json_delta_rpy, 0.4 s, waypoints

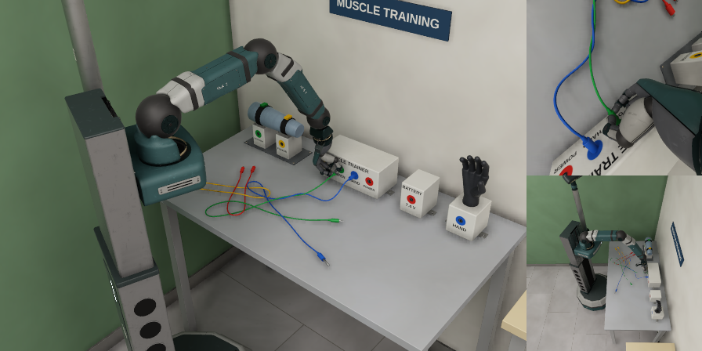R 660 109 52, 50 -46 -73, -29 71 -65, 1, tips 19 35 107, 19 57 108, 6 45 63. Base. Camera -254 -1352 1228, 33 76 -56, 90 -44 -6

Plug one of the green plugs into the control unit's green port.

{"arm": {"position": {"x": 9.8, "y": 2.9, "z": 1.5}, "rotation": {"roll": 0.0, "pitch": -0.1, "yaw": 0.0}, "grip": 0.00, "thumb": {"thumb_x": 1.4, "thumb_y": 22.2, "thumb_z": -14.0}, "index": {"index_x": 3.8, "index_y": -20.4, "index_z": -15.3}, "middle": {"middle_x": 0.0, "middle_y": 0.0, "middle_z": 1.0}}, "base": {"forward": 0.1, "left": 0.0, "turn_left": 0.0}}
